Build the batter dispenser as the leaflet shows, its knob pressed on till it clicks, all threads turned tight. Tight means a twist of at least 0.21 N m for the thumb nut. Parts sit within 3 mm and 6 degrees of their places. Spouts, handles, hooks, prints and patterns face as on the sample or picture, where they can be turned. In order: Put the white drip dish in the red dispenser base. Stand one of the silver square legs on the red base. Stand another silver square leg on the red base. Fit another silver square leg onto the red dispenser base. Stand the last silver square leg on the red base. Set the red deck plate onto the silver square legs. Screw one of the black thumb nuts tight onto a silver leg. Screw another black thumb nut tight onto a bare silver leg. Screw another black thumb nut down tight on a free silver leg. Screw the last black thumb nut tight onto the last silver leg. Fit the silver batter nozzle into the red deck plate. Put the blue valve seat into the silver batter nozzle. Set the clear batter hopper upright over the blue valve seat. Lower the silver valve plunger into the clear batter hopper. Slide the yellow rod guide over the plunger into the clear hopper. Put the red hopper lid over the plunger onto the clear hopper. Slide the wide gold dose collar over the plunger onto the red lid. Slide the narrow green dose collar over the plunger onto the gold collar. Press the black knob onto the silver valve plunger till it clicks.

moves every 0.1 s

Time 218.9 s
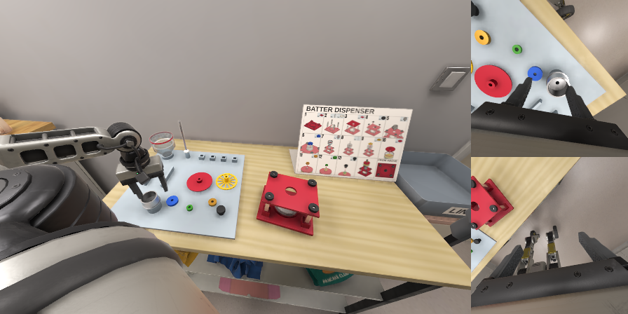C540 R584552260500600500578500437110e614508195 L428607328501600500408500460067e384534275 E539539

L478506503500493501500
L490504501
L496503501500499501500
L499502501500499500500
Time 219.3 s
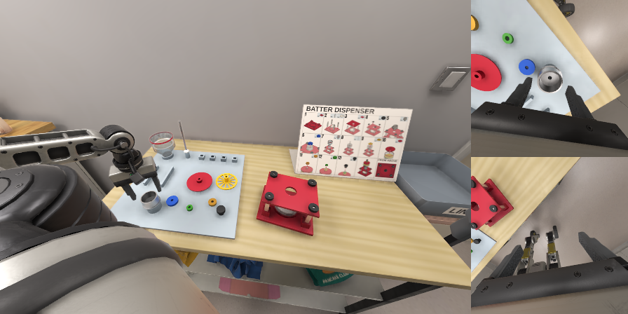C540 R584552260500600500578500437110e614508195 L424609329500600500410500456067e384534272 E539539

hold
L500500500
hold
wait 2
L499508500
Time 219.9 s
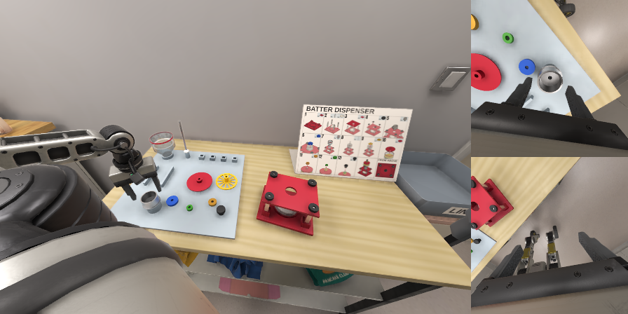C540 R584552260500600500578500437110e614508195 L424609329500600500411500455067e384534272 E539539

L499516500
L499521500e501503505
L500521500e501504506
L500513500
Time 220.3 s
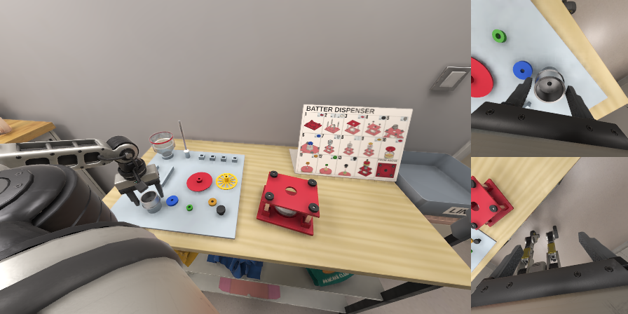C540 R584552260500600500578500437110e614508195 L423617329500600500411500455067e384534275 E539539

L500505500
hold
hold
L500500500500500500474
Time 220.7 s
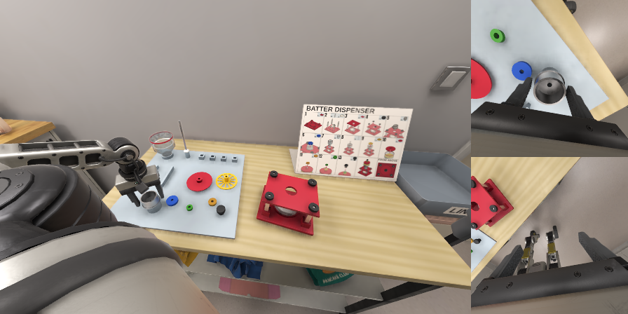C540 R584551260500600500578500437110e614508195 L423618329500600500411500455067e384534276 E539539

hold
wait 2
L500499500
L500493500
L500485500
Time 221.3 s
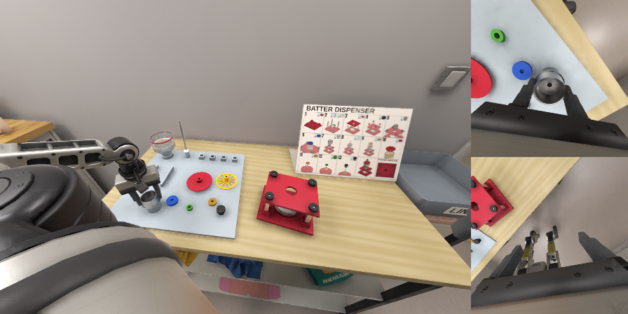C540 R584551260500600500578500437110e614508195 L423617329500600500411500455054e384534275 E539539

L500479499
L500475499
L501472500e499502492
L505471501500499500500
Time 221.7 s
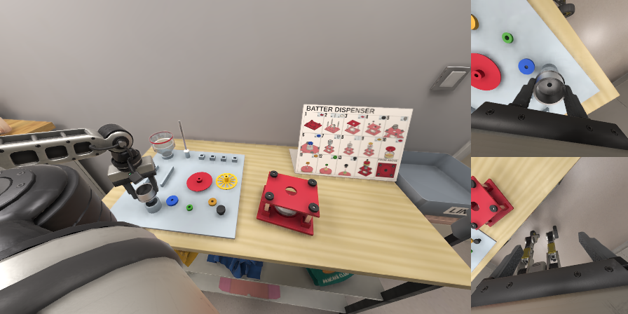C540 R584551260500600500578500437110e614508195 L423608329500600500411500455054e384533271 E539539

L519473500500495500500
L535477500500491500500
L545482501500489500500
L549486501500488500500
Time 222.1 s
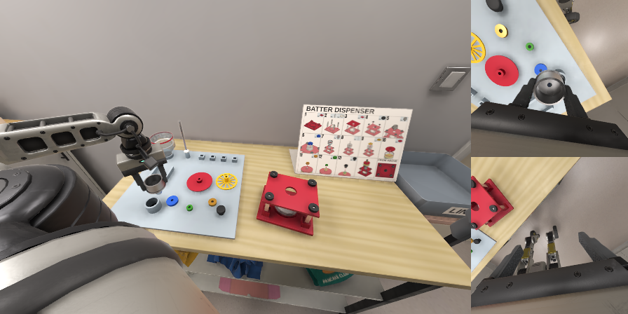C540 R584552260500600500578500437110e614508195 L437596329500600500416500445054e385533279 E539539

L552489500500487500500
L552491500500487500500
L552492501500487500500
L552492501500486499500
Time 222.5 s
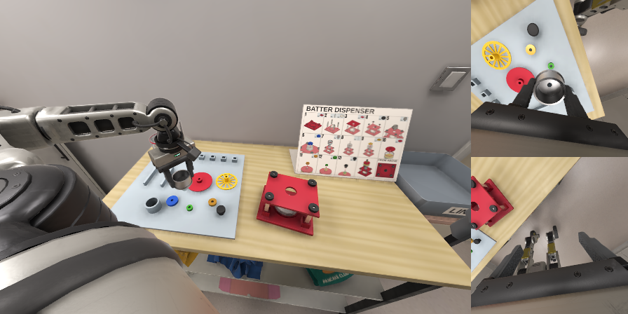C540 R584552260500600500578500437110e614508195 L460592329499600500429499430054e394533300 E539539

L553493501500486499500
L552494501500486499500
L552495500500486500500
Re500500500 L552495500500487500500e547493535
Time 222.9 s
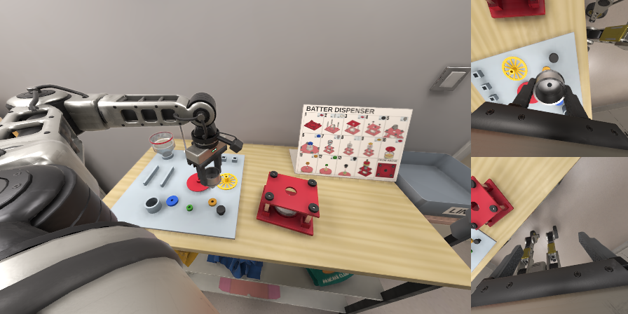C540 R584552260500600500578500437110e614508195 L483589330499600500445499416054e412532319 E539539

L553495501500487499500
L553494501501486499500
L552496500500487500500
L552497500500487500500
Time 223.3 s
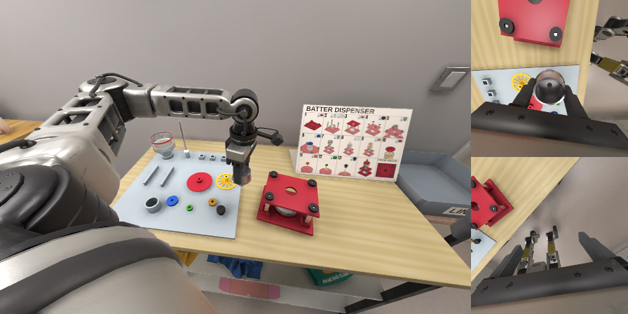C540 R584552260500600500578500437110e614508195 L506587330499600499463499407054e435530331 E539539

L553498500500487499500
L552498501501487499500
L550501501501487500500
L545504500500489500500e543499500
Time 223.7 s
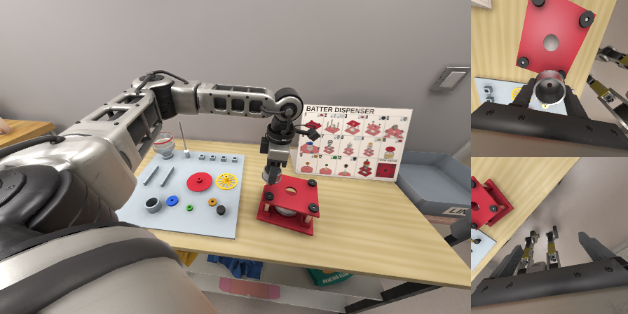C540 R584552260500600500578500437110e614508195 L530587330499600500483500402054e458530334 E539539

Re500501500 L530505500500493499500e528499498
L514506501501496499500
L504504501
L501501501
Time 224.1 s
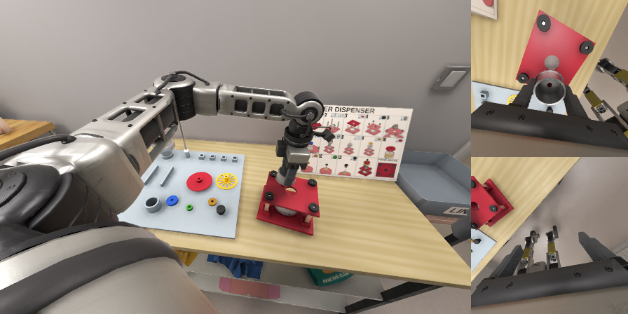C540 R584551260500600500578500437110e614508195 L538589330500600500490500401054e466529334 E539539

L500502500
hold
hold
hold
hold
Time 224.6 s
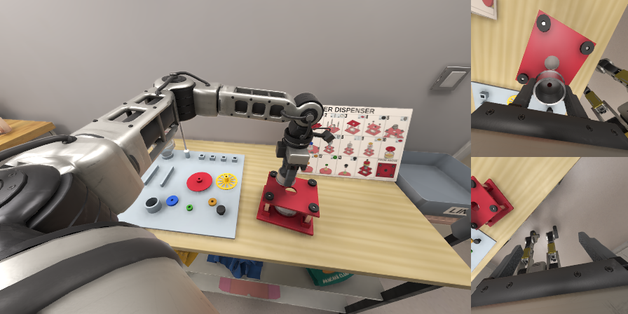C540 R584551260500600500578500437110e614508195 L538590330500600500490500401054e466530334 E539539

L508500499
L516502499
L518508499500500499500
L515512499
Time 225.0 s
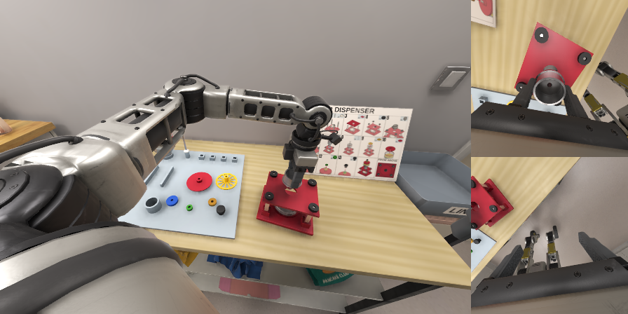C540 R584552260500600500578500437110e614508195 L544592330500600500490500401054e471531333 E539539

L508511499
L502508500
L500507500
L499509500
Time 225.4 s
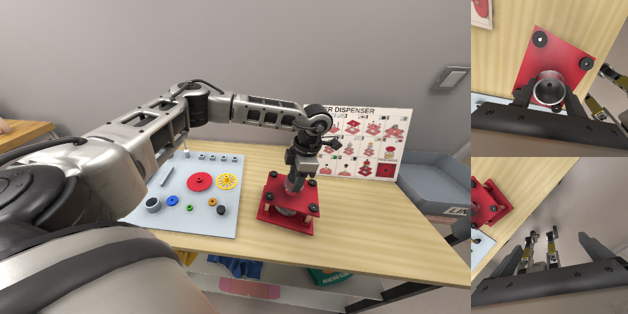C540 R584551260500600500578500437110e614508195 L546596330501600500490500401054e474533333 E539539

L500514500
L500517500
L500514499
L499509499
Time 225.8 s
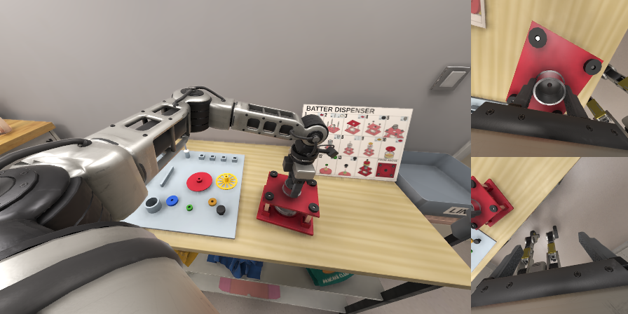C540 R584551260500600500578500437110e614508195 L546603329501600500490500401054e474536332 E539539

L499504500
hold
L500501500
hold
L500501500500500500514
hold
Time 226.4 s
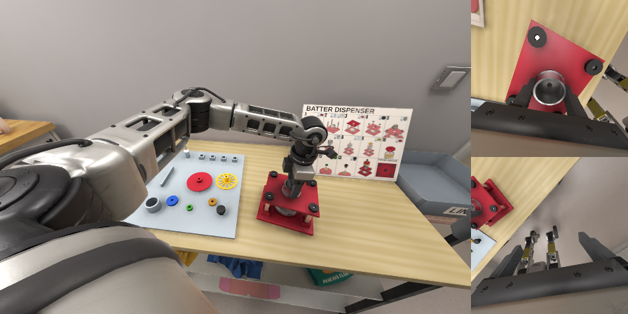C540 R584551260500600500578500437110e614508195 L546603329501600500490500401054e474537333 E539539

hold
hold
L500499500
L500492500
L500485500
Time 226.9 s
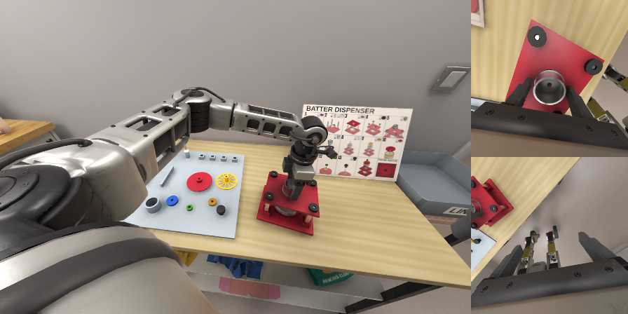C540 R584551260500600500578500437110e614508195 L546602329501600500490500401068e474536332 E539539

L499479500
L496476501499500500487
L484483501
L470493501500500500500
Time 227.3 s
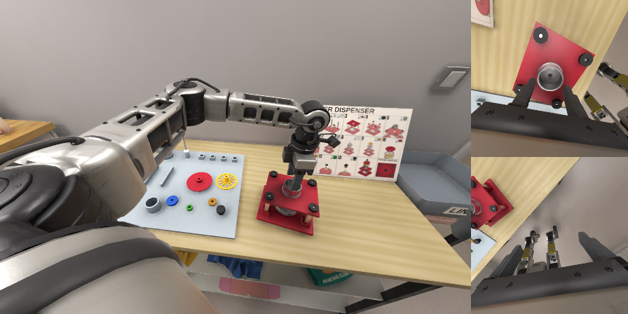C540 R584552260500600500578500437110e614508195 L542594330501600499490500401055e470532333 E539539

L459502503
L453508503
L450512502
L451513503e453500496
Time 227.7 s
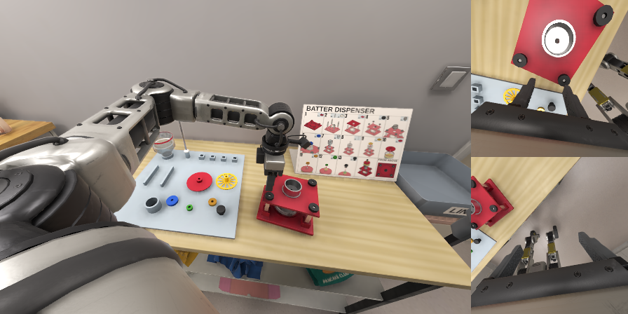C540 R584551260500600500578500437110e614508195 L522596331501600500490500400055e450533334 E539539

L451514503
L451514503
L451514502
L452514503
